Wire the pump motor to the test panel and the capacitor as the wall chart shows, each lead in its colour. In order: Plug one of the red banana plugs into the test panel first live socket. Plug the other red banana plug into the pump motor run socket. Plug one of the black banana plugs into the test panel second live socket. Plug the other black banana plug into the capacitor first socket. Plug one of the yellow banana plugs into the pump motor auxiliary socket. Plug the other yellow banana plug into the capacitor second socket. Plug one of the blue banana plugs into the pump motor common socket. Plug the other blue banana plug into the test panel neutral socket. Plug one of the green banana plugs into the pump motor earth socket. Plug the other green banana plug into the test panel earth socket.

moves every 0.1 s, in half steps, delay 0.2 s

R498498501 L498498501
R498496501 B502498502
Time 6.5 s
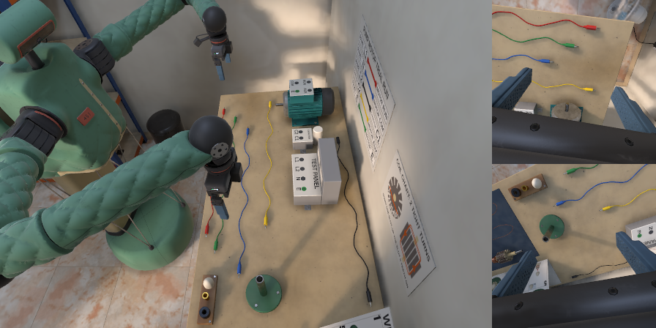C551 R468662362500600500517500599110e352626312 L453688534500600500517500599110e404650649

B508493508
B516486515
B522481520
B525478523
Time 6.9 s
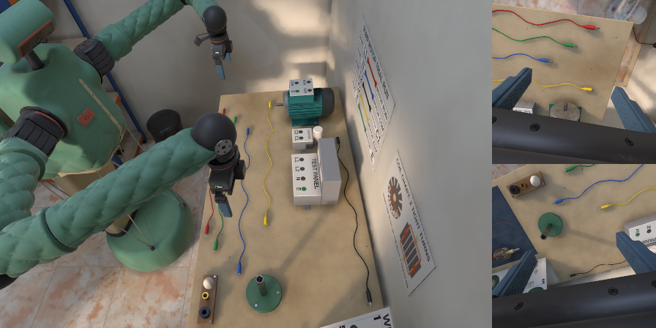C551 R471661363500600500515500599110e355626312 L454688535500600500516500599110e403650648

B527476525
B526477524
B521481520
B516486515
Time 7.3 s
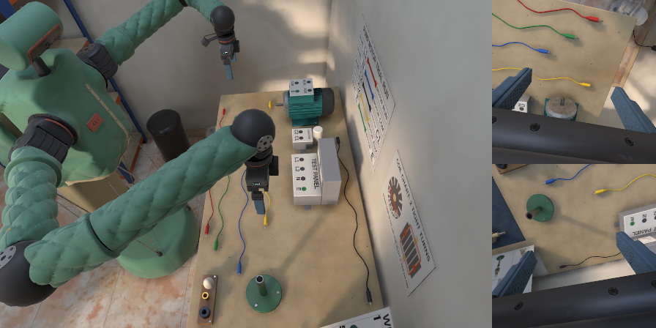C551 R491663364499600500508500600110e377627306 L461688534500600500508500600110e401650645

B508493508
hold
hold
hold
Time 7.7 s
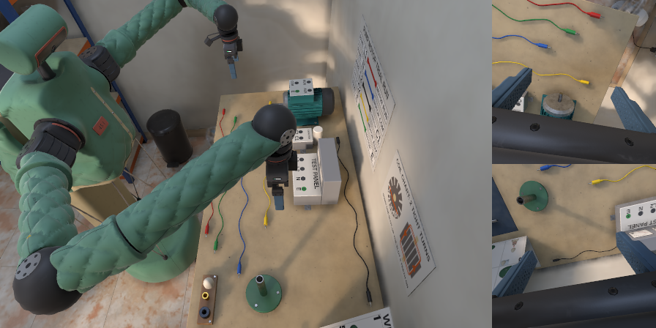C551 R499662366500600500505500600110e390626303 L463688535500600500505500600110e399650643

hold
R501504515508502497460 L502498499500500500460
R499506534516506497460 L499496498500500500460
R495508559528512494460 L496494499500500500460
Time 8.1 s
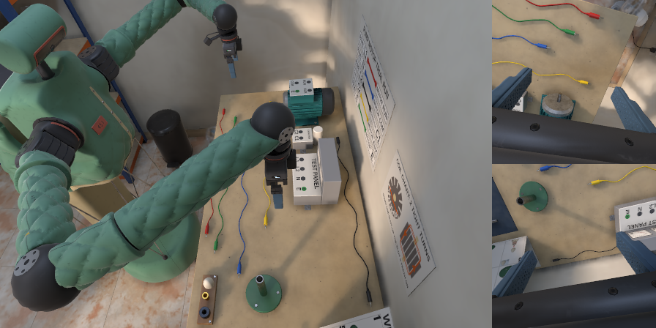C551 R499662367500600501505499600110e390626303 L463688535500600500505500600110e400650643

R491510584540518492460e507528495 L496492501500500500460
R489506606551526495461e504534492 L496492501500500500465
R489498620559532498500e506544492 L496492501
R489490618563536503500e506542494 L498494501
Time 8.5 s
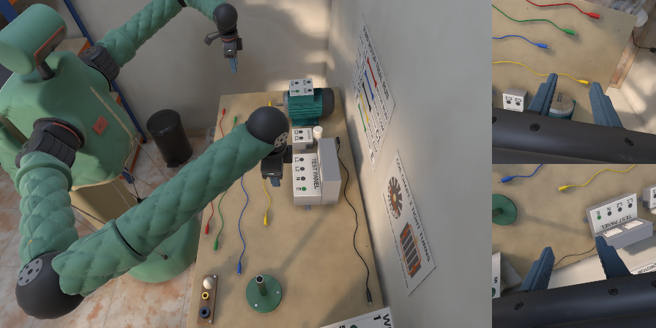C551 R498665385507595529518470594036e389632300 L463687535500600500505500600031e400650643

R488482610565538509500e501542491 L498492501
R490474597564540513500e499542490
R492468586561542517500e499538492 L496492501
R496464572558542520500e497532492
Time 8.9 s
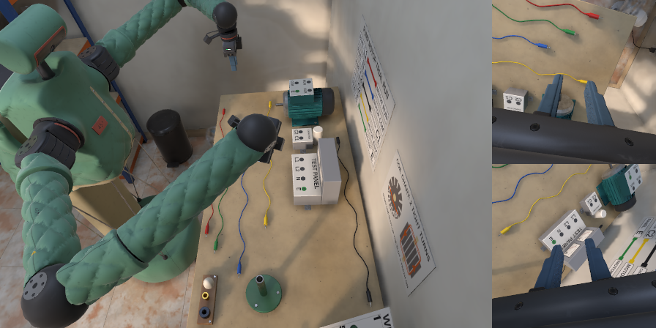C551 R497663407514577562541439568031e388638298 L463686535500600500505500600031e400649643

R500464561557540524500e497532492 L496494501
R504466547556540527500e498526494
R509468537555544529500 L496494501
R512474523551542531500
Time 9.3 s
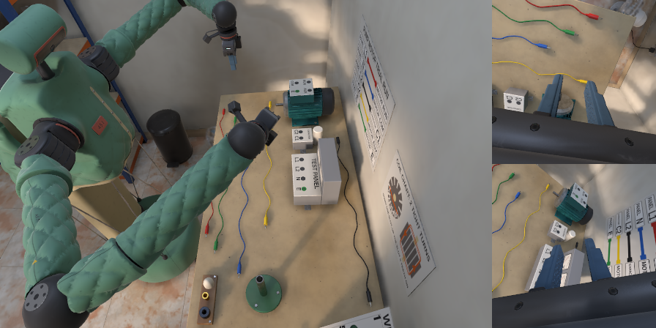C551 R497655422527549583567428521031e386644296 L463685536500600500505500600031e400649643

R514480516550542533500 L496496501
R517486505548542534500 L494496502
R518492498546542535500
R514500493538536529500 L494498502
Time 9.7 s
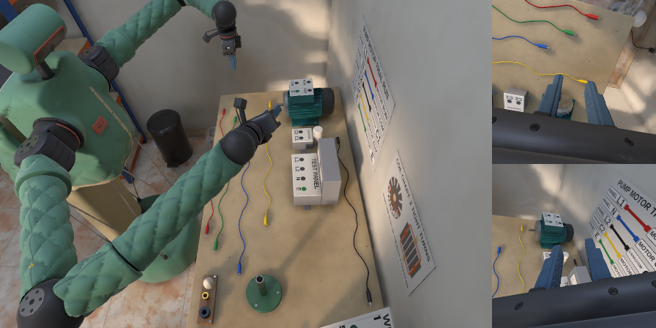C551 R500651426546526585581448472031e383646294 L462685536500600500505500600031e399649643

R509504490528530524500 L494498502
R511506488525528523500
R511510488525526523500 L494498502500502500500
R510518481526528525500e506428528 L495498504503504501500
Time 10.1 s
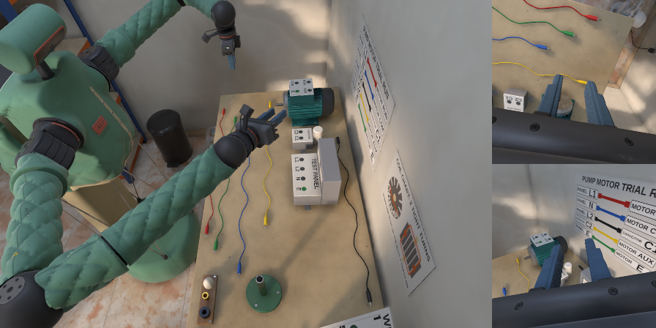C551 R504652424563515576578478441031e379634294 L462685536500600500505500600031e399649644

R509522478527532529500e506432530 L494498502503504501500
R508534469530538532500e507432532 L494500500503508503500
R508546461534544537500e513444531 L491500503504512505500
R501558455535548539500e514472521 L491502505506516506500
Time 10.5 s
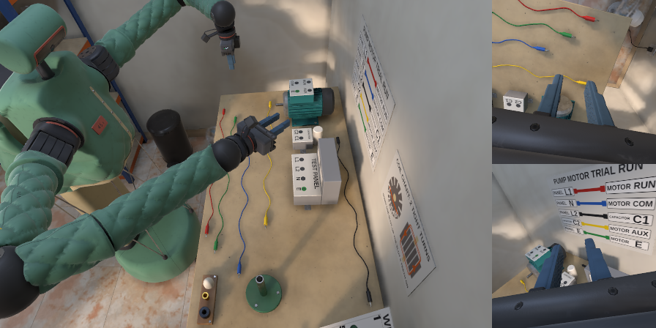C551 R507657420576514564564507423031e377617299 L461685536499600502508499600031e399649644

R495570451534550541500e518504509 L489504504509518507500
R486578448530550543500e518526498 L488504502509520507500
R475584447529552541500e518542490 L489504504509522507500
R462592446527554539500e516568479 L487508505512524509500
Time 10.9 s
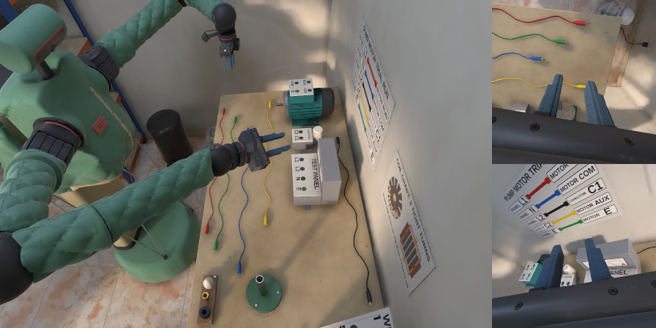C551 R506673408589528535519547414031e377612301 L459686538494599508523493597031e401649642

R454594446523554541500e517588475 L485510505512524511500
R440602443519556542500e516586479 L483512506512526511500e519492487
R428602445515556542500e520550495 L482514509512526511500e514478486
R413600446510560541500e524522507 L480518509512528511500e514466485
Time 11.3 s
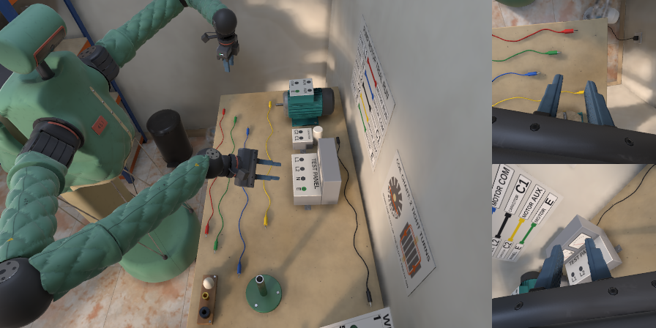C551 R498692397587549509474560424031e378625296 L457689539489598517539489591031e403649641

R402594450505560538500e528508513 L478522510512530511500e511456483
R388590453501560538500e534506518 L477530512513534512500e510454480
R378584454494562538500e539504520 L475534513515536514500e517452475
R366578458486562539500e550504527 L470548513519542517500e523448469
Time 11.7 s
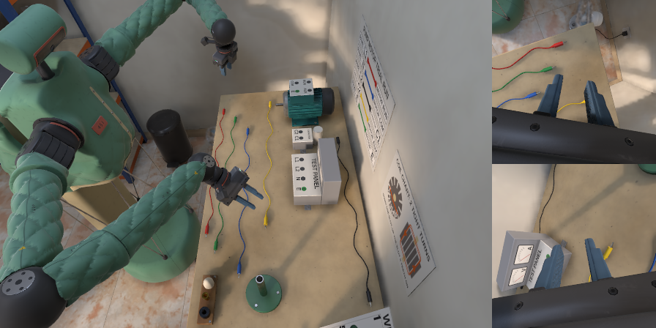C551 R475717384561575475424547454031e381633295 L452695541486594531562484577031e404639638

R365568465480558539500e556504533 L467560514521546518500e529466469
R367560477475554536500e568506544 L463580515524552519500e541500466
R373550489470548534500e583510554 L460602518525558523500e551530463
R402544511471536527500 L464620517526560525500e561544457
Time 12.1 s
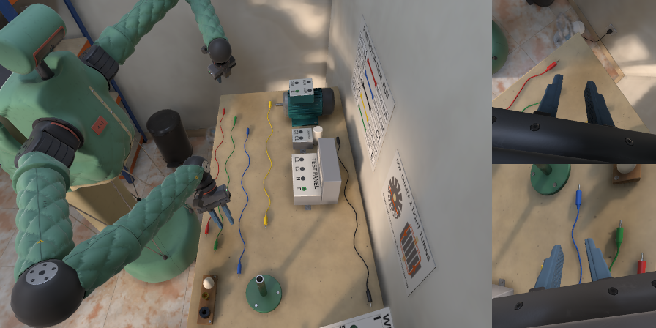C551 R449731376526582449403521485031e387634299 L446706544487587547584484552031e407631634

R432546528476524521500 L470630513525558523500e567552451
R463544539486512514500 L479616507519548519500e562550446
R482542540492504507500 L487600505515536514500e553546452
R493532534 L490574501509522507500
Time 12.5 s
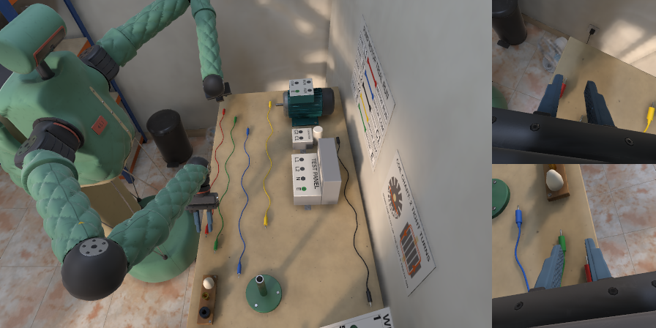C551 R431742379498572431400502506031e404637310 L439733547498575566599495509031e419639625

R498520524 L496546499503510503500
R497512516 L496524499
hold
hold
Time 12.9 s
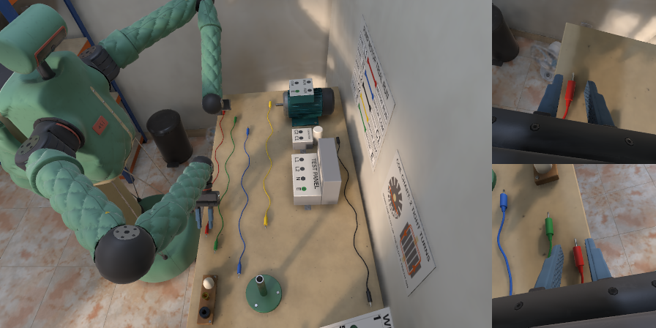C551 R429749386496570429400500506031e415643320 L438749547504570571600500494031e427648618

hold
hold
hold
hold
R497496499 L498494501
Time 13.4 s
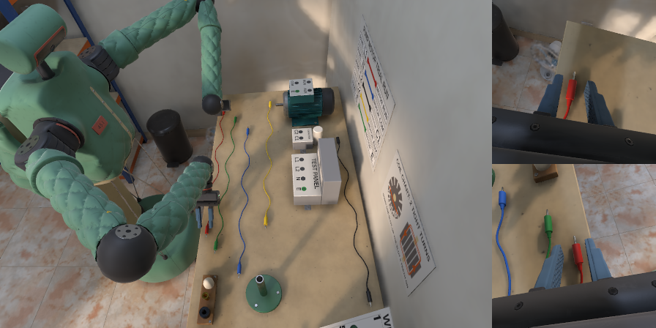C551 R430749386496571429400500506031e415643320 L438748547504571571600500494031e427648618

R497494499
L497496499
hold
hold
R500512500501498502488 L500512500500500500492
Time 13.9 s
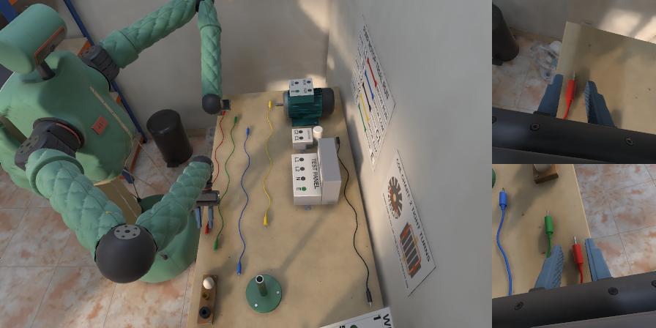C551 R430748386496571429400500506031e415642320 L438748547504571571600500494031e427648618

R500524500 L498524501
R498522501 L498524501
R496514501 L498516501
R490506501
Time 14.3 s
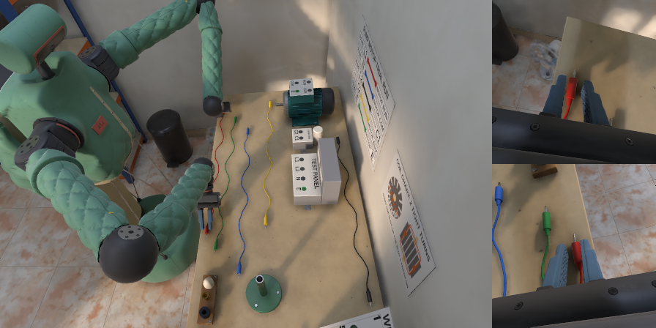C551 R430752386495571429400499506019e416644320 L438752547504571571600500495023e428650617

R483500500
R481498500 L497498499
R485500501 L497500499
R492502501 L498502501
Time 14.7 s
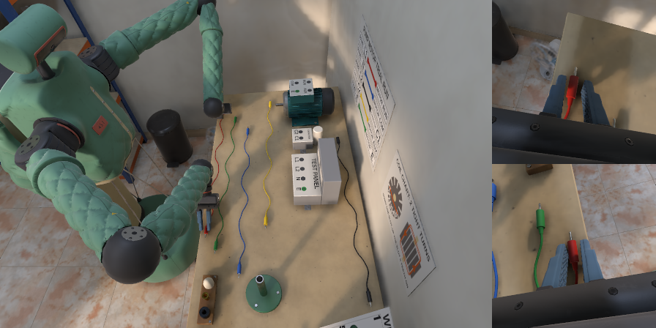C551 R427753386496571429400500505019e416646320 L438753547504571571600500494023e428651617

R496504499 L498504501
hold
R498500501 L498500501
R498500501499500498481 L498500501500500500477
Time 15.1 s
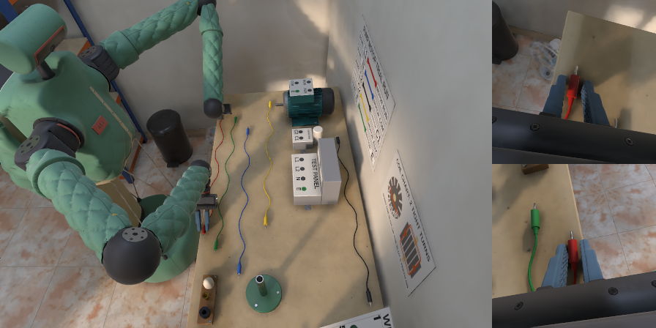C551 R426754386496571429400499506019e416647320 L438754547504571571600500494023e428652617

hold
hold
hold
hold
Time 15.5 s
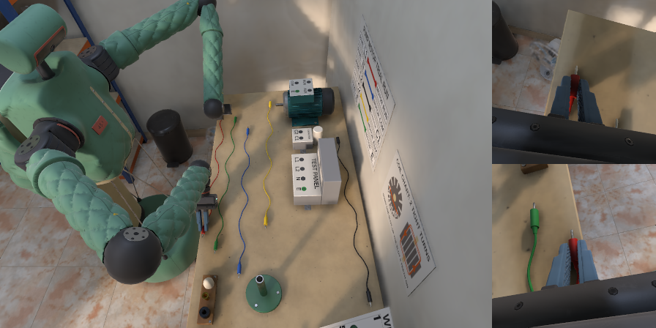C551 R426755386496571429400500506011e417647321 L438755547504571571600500494011e428652617

hold
hold
R499488498 L500486500
R500474500 L500470500
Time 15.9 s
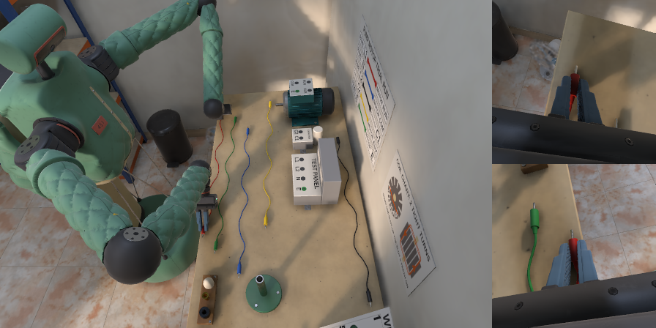C551 R426755386496571429400500506011e417647321 L438754547504570571600500494011e429652617

R501452502502500499500e489470493 L502444499497500497500e488468508
R503436503506502498500e481460488 L504424499496498495500e480456516
R513418506509504495500 L513402500492494494500e468450524
R524408507513506493500 L523390500487490492500e456448532
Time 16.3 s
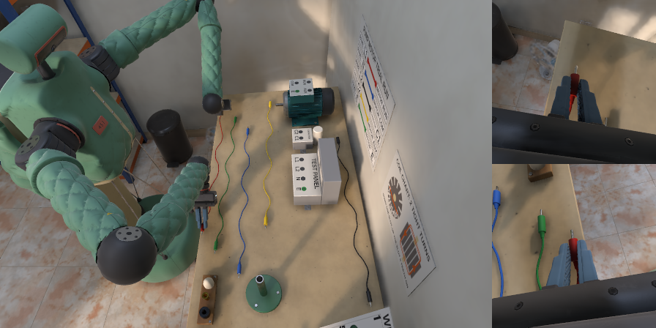C551 R427747387496571430400500506011e415643319 L439746547505572570600499494011e426648619

R534404511518508491500 L537384497483488489500e453450536
R541408515519510489500 L545390497481486490500e457460530
R553412519519510489500 L556392497481486488500e462462524
R561418523521510488500 L564398496480486486500
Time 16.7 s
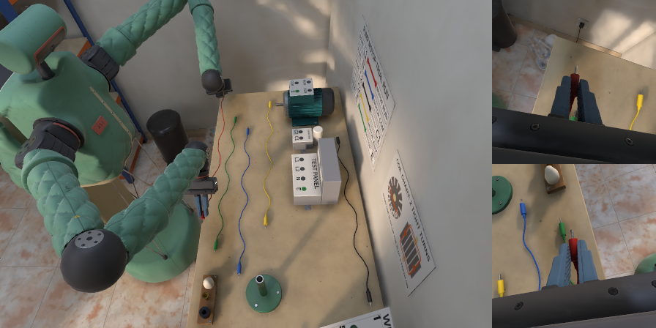C551 R434725389498580441401506512011e403631311 L447719547504580560600491504011e414634629

R569420527521510488500 L573402496478486485500
R574424529523512488500 L579406496478486485500
R580428533523512488500e503482509 L585412495478484485500e494480500
R587432537525510487500e512484517 L593418493478484485500e503480490
